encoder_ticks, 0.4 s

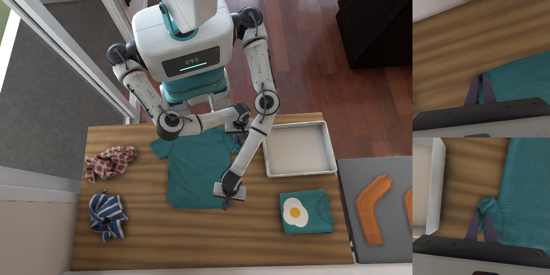R joints 84 -17 -114 82 -102 71 -63, 358 128 816, 17 -4 -98, -23 -97 0, 14. L joints 80 -1 -109 45 -92 53 -154, 632 -13 817, 28 -14 -95, -43 -90 0, 10. Torso joints 401. Base. Camera 645 -39 1899, -31 2 -95, 27 96 -7
3009,1860,748,2975,887,2858,1326,14,2958,2033,807,2562,1002,2649,291,10,401,0,0,2048

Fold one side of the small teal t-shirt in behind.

3010,1869,745,2989,883,2856,1332,7,2954,2023,808,2548,1006,2655,285,0,401,0,0,2048
